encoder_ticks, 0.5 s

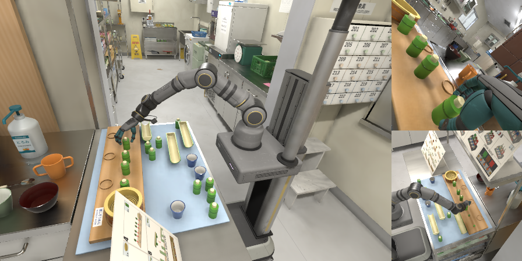R joints 20 50 -8 79 -103 -44 74, 621 -129 67, 20 11 -97, 87 44 23, 46, tips 13 10 104, 18 68 105, 3 68 105. Torso joints 579. Base. Camera 534 706 651, -25 -81 -54, -97 25 6
2276,2616,1958,2947,873,1549,2885,46,13,10,104,18,68,105,3,68,105,579,0,0,2048

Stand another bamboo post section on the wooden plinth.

2278,2454,1966,3146,845,1464,2770,48,13,10,104,18,70,105,4,70,105,579,0,0,2048
